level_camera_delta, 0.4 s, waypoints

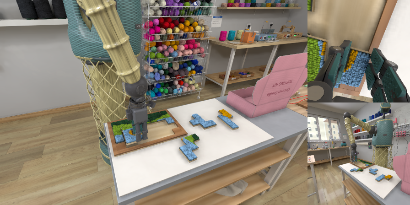R -64 469 522, 1 100 0, 37 0 -93, 38. Camera 537, 0 51 86, 100 1 0

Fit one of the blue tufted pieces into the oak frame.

R502504501500500500489
